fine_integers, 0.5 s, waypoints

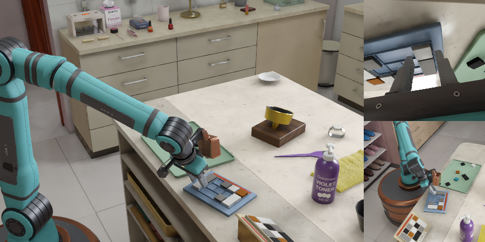R 428 -507 34, 42 0 -91, -1 100 0, 35. Camera -371 -1311 849, 60 65 -47, 73 -69 -3
42841,-50672,3381,-179,27130,-1,3487

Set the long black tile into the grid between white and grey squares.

54576,-39380,7174,7842,25979,-1803,3487
